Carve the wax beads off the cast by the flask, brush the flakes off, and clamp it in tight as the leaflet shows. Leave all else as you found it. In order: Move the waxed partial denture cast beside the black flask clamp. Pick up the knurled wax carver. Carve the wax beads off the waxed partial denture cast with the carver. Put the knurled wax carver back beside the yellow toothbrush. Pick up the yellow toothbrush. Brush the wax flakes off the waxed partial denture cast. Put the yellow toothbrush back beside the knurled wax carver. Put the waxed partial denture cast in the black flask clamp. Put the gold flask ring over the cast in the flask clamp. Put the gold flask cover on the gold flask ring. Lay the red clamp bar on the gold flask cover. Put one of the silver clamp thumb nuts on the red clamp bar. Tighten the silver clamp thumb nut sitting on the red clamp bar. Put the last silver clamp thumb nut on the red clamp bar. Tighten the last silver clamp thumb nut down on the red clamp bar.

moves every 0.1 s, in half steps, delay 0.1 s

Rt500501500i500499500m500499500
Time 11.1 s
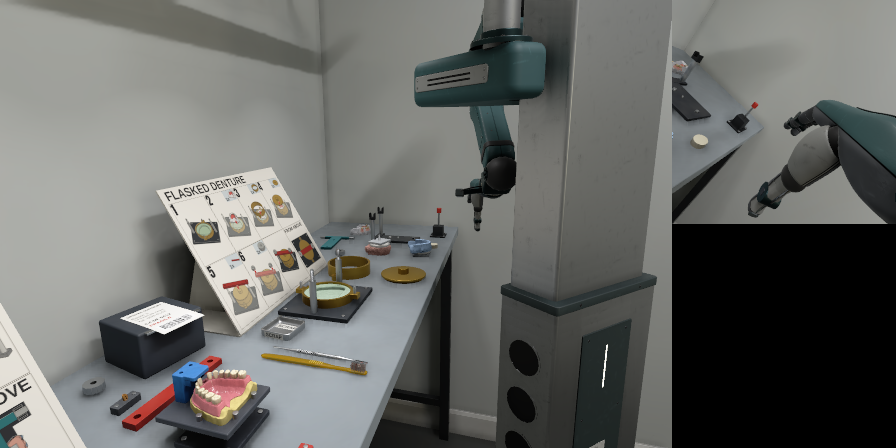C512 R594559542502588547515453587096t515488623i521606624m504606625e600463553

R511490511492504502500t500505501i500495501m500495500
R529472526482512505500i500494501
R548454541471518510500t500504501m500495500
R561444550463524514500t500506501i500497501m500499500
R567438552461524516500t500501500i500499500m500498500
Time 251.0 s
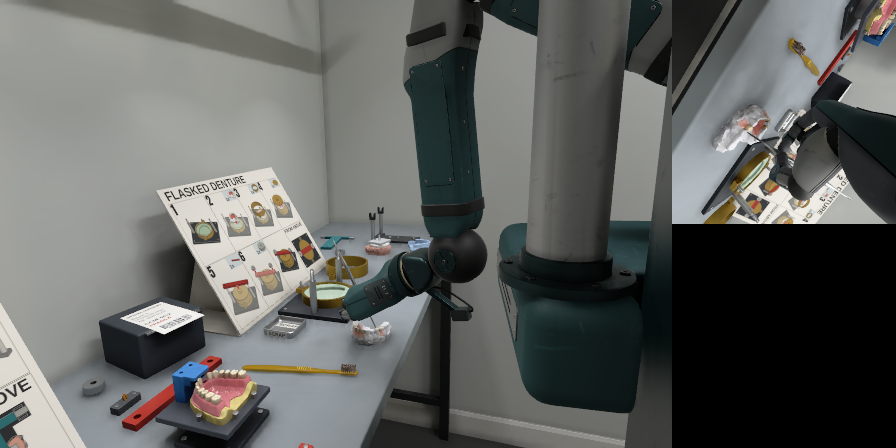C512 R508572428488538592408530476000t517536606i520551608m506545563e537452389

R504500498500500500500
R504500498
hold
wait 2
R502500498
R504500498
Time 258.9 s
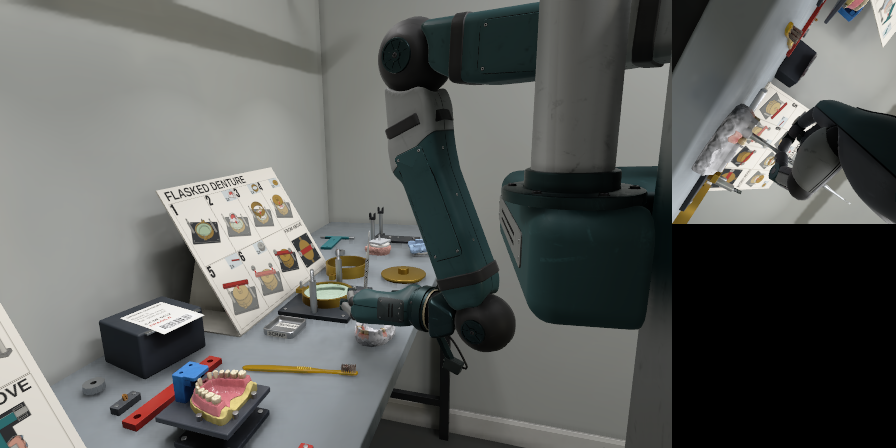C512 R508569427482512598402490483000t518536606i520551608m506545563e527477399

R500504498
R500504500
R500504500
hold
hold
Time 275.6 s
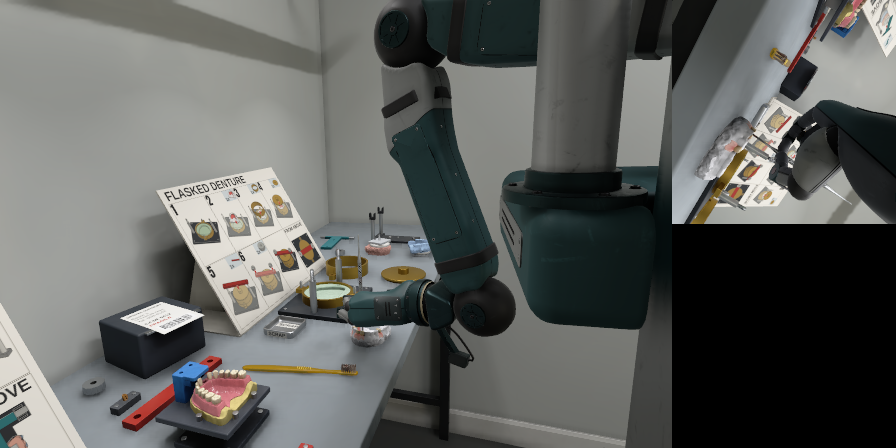C512 R506571422479523595402498479000t518536606i520551608m506545563e525471396

R497504490521494491500
R497504490519494491500t503510496
R498506492518496493500
R500506494514496495500
R500504498508498496500
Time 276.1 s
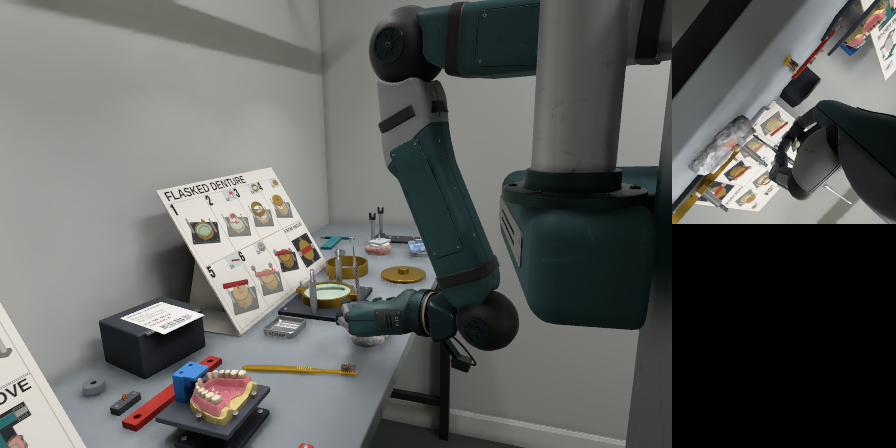C512 R506571420476507597404509475000t518536606i520551608m506545563e523476395

R500504500
R502504500
hold
hold
hold
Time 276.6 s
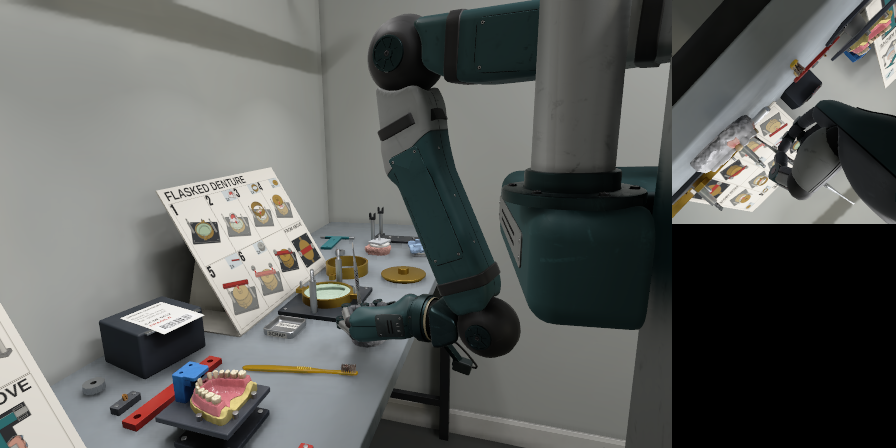C512 R506571420475505597404511475000t518536607i520551608m506545563e523477395

R500496500
R500482500e500482500
R500464500e500466500
R500452500e500454500
R502450500e500450500
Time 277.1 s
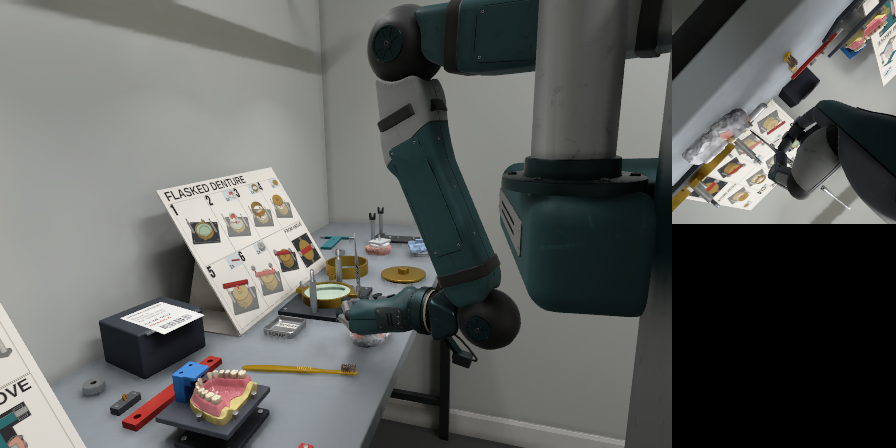C512 R506566420475505597404511475000t519536607i520551608m506545563e523470395

R502452500e500452500
R500460500e500462500
R500476500e500478500
hold
hold
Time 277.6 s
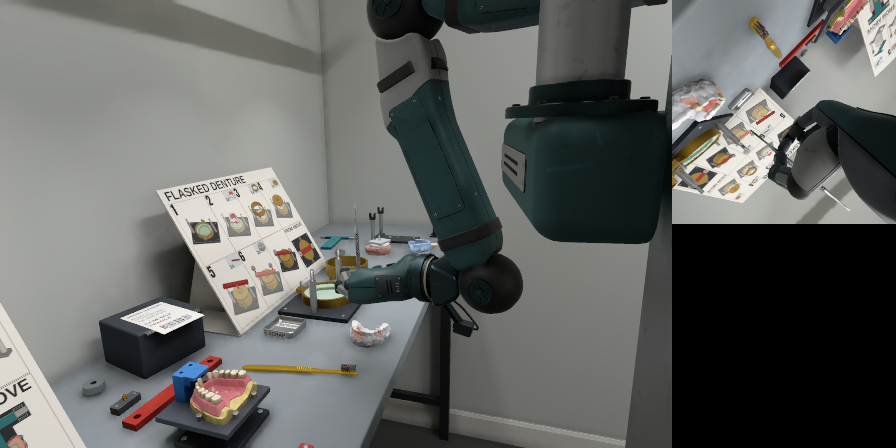C512 R506556420475505597404511475000t519536607i520551608m506545563e523462395

hold
hold
R502510506490504503500
R503522512482506507500
R505526510484506505500
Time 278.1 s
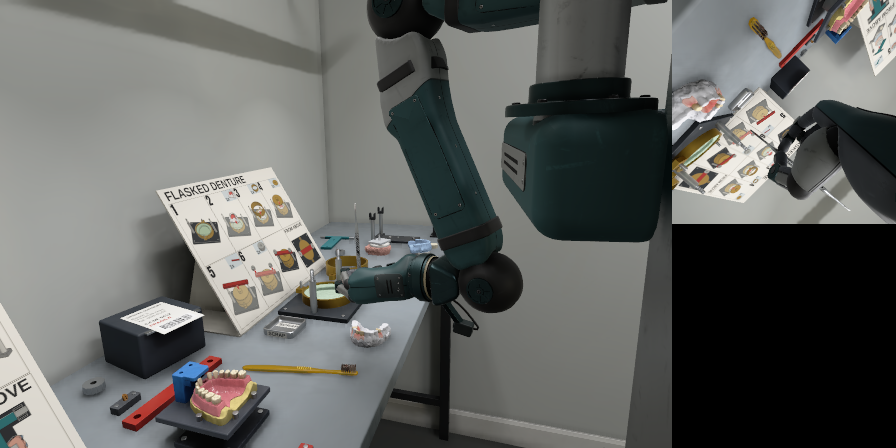C512 R506558421476510597403508476000t519536607i520551608m506545563e524462396

R506524502490504503500
R506522500492502504500
R506520500492502504500
R508520500494502502500
R510518501496502502500
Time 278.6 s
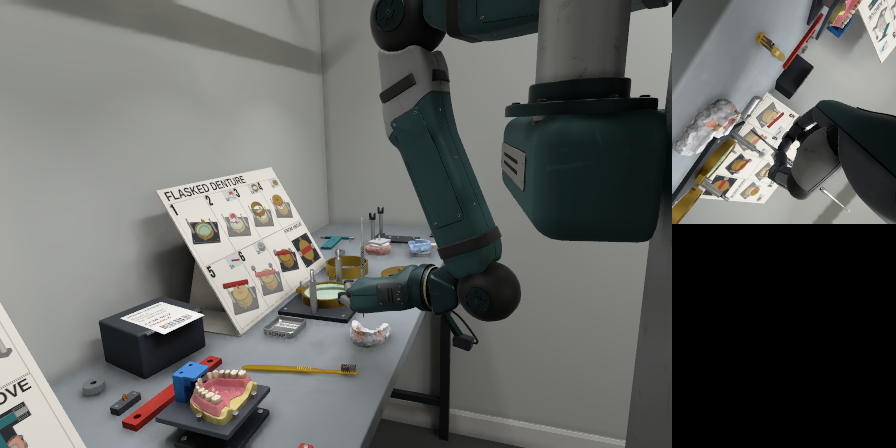C512 R508564422479518596402502478000t519536607i520551608m506545563e524467397

R512516501496502500500
R512516499494502500500
R508514498
R504512500
R502508500
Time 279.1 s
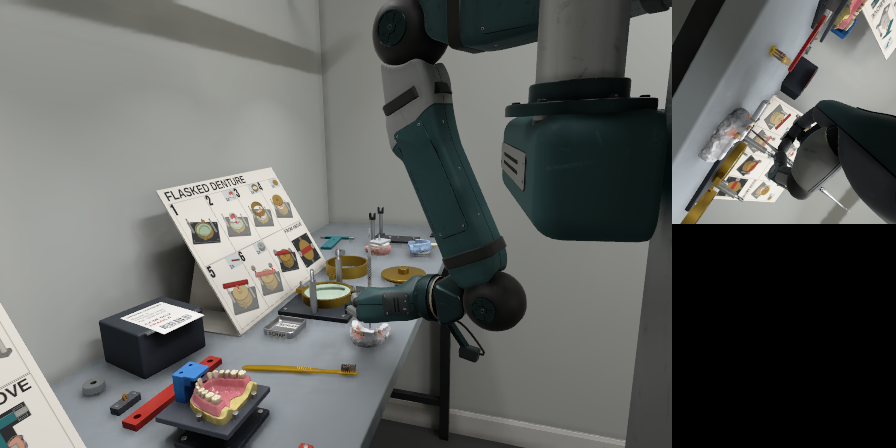C512 R510569422481521596402501480000t519536607i520551608m506545563e525470398

hold
hold
R500500500
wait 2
R500498500500500498500
R500498500502498494500
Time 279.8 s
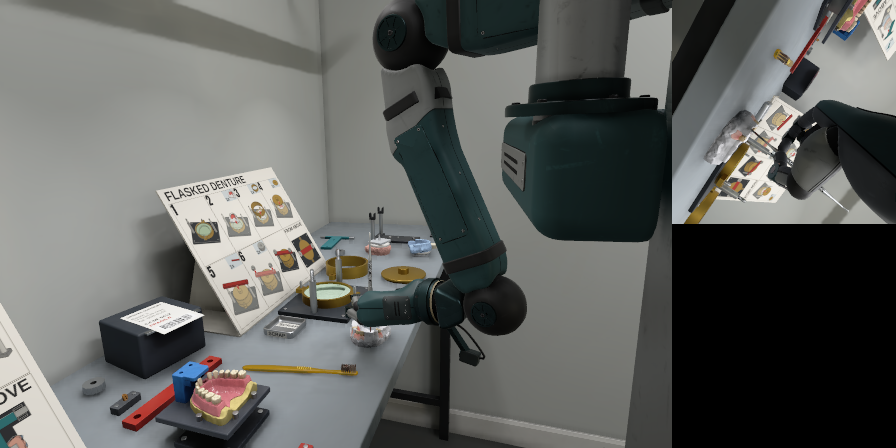C512 R510570422481521596402502480000t519536607i520551608m506545563e525470398

hold
R502500502500500498500
R502502502
hold
hold
